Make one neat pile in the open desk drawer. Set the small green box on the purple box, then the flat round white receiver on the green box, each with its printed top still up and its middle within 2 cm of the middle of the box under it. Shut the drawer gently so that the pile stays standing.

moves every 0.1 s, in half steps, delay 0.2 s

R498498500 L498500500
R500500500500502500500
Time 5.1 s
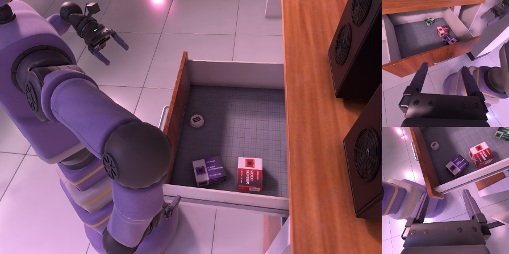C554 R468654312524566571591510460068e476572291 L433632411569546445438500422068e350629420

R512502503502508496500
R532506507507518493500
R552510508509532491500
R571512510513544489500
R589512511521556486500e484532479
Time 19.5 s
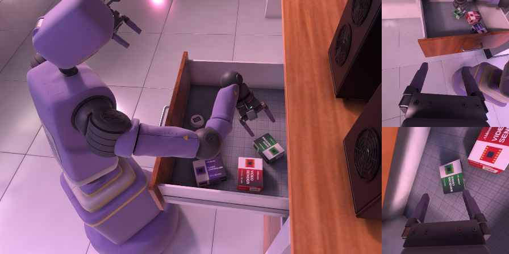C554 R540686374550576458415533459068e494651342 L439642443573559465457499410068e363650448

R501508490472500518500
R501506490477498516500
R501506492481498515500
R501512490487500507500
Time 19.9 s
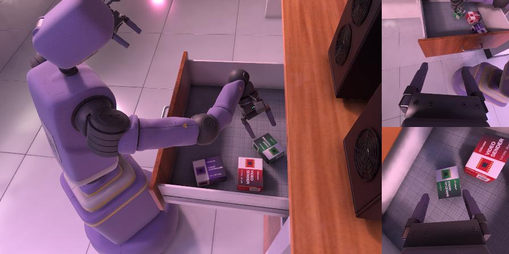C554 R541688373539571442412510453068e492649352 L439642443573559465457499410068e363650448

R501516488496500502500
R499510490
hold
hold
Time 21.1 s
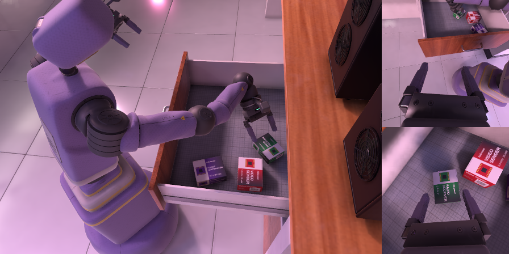C554 R542692371535568435412500452068e491648358 L439642443573559465457499410068e363650448

R508544477
R504536480
R501522486
R499510492
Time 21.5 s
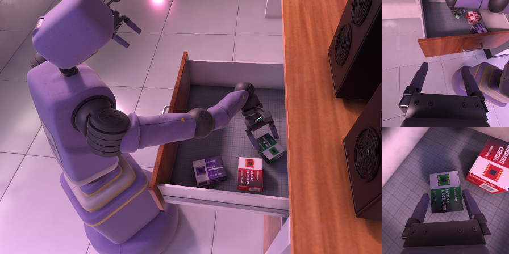C554 R544699366536566435413500451068e489651358 L439642443573559465457499410068e363650448

hold
R494496496
R494496496500498500497
R494496496500498500496
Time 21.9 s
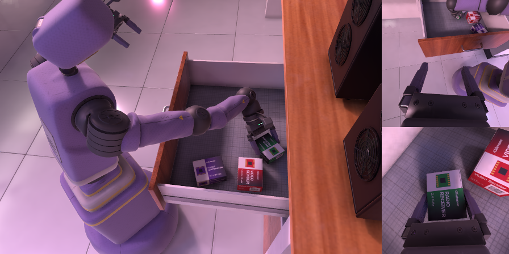C554 R545703365536566435413500451068e488652361 L439642443573559465457499410068e363650448

hold
hold
R494496496500500500497
hold
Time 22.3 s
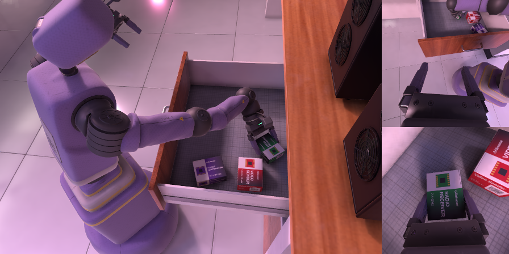C554 R545703365537566435413500450063e488652360 L439642443573559465457499410068e363650448

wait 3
R494496496500500500496
R494496494500500500509
hold
R494496496
hold
hold
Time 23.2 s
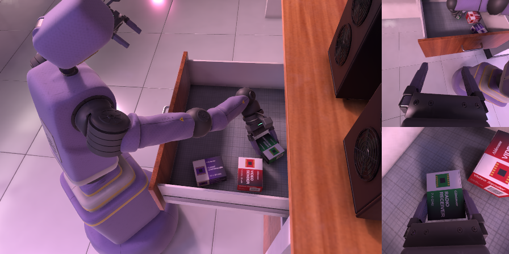C554 R545703365537566435413500451063e488652359 L439642443573559465457499410068e363650448

R494496496
hold
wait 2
Re499492510
hold
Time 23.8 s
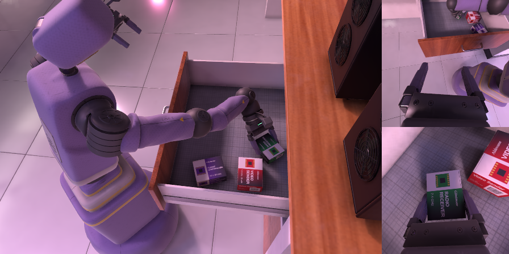C554 R545703365537566435413500451063e488652359 L439642443573559465457499410068e363650448

Re503486508
hold
Re501486510
hold
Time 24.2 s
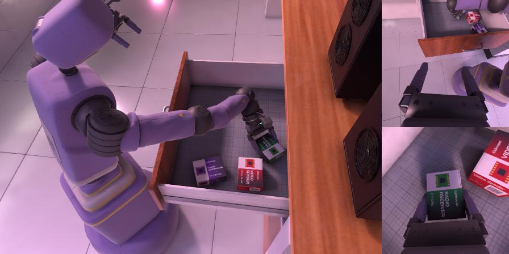C554 R545703365537566435413500450063e489650359 L439642443573559465457499410068e363650448

Re499486514
hold
R496488496
R494478496e510480495
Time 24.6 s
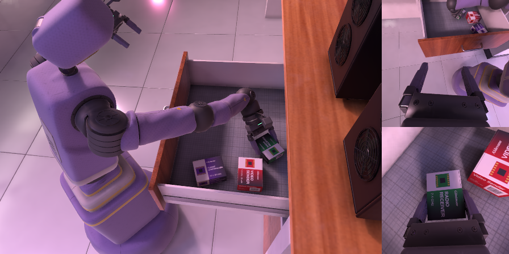C554 R545703365537566435413500450063e490647360 L439642443573559465457499410068e363650448

R489460493500504500500
R481442490500508500500
R463434487500512500500
R441430479500516500500
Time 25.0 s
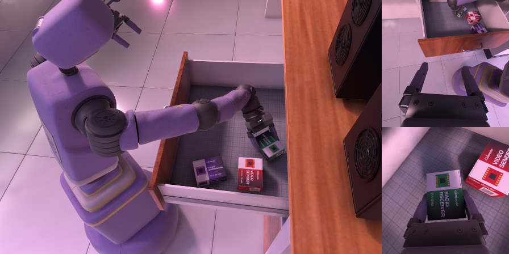C554 R544697365536566434412500452063e493642358 L439642443573559465457499410068e363650448

R426438472500518500500e516458447
R414454469500518500500e509458457
R408470467500518500500e505458466
R407482464500518502500e502466474
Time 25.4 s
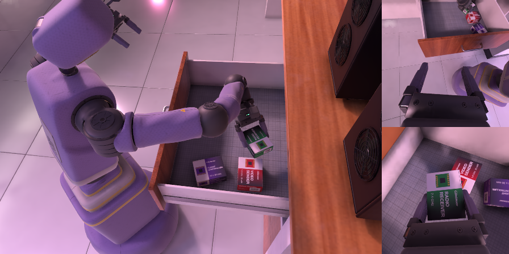C554 R531684360529567431408501462063e498631345 L439642443573559465457499410068e363650448

R412494467498518502500e501488482
R424504472498516502500e501500488
R444508477500512502500e500500498
R463506485e500496504
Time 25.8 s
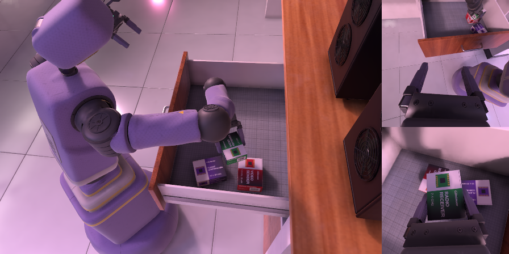C554 R511681353520566428404501473063e499624338 L439642443573559465457499410068e363650448

R481504492500504500500
hold
hold
hold
